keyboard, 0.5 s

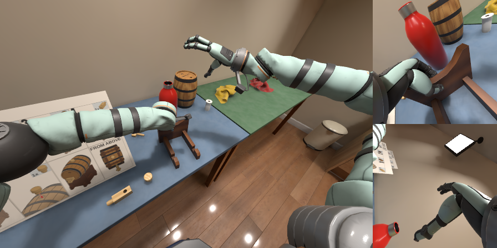R 45 132 440, -68 54 50, -66 -75 -9, 81, tips 13 -20 98, 18 99 98, 3 100 99. L -34 412 405, 26 96 14, 44 1 -90, 11, tips 13 -26 104, 17 -50 105, 3 -50 105. Base. Head -24 32. Camera 489, 6 69 72, 100 -9 0

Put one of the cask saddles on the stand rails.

L> d1 f1 z7 thumb -1 17 5 index 1 -13 4 middle 0 -7 2
